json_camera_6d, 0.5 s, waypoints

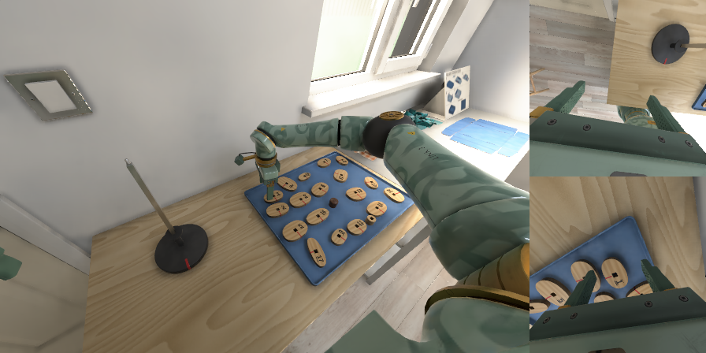R 4 42 648, 1 73 68, -29 -65 70, 80. L -364 128 190, 0 74 67, 88 -31 35, 110. Base. Head -28 42. Camera 521, 0 -74 -67
{"right": {"position": [0.004, 0.042, 0.648], "rotation": [-0.957, 0.201, -0.210, -0.291, -0.648, 0.704], "gripper": 0.080}, "left": {"position": [-0.364, 0.128, 0.190], "rotation": [-0.471, -0.589, 0.656, 0.882, -0.315, 0.351], "gripper": 0.110}, "base": [0.000, 0.000, 0.000], "head": [-0.490, 0.731]}

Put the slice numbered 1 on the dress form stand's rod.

{"right": {"position": [0.022, 0.038, 0.643], "rotation": [-0.753, -0.440, 0.489, 0.657, -0.509, 0.556], "gripper": 0.086}, "left": {"position": [-0.364, 0.128, 0.190], "rotation": [-0.471, -0.590, 0.656, 0.882, -0.314, 0.351], "gripper": 0.110}, "base": [0.000, 0.000, 0.000], "head": [-0.489, 0.731]}
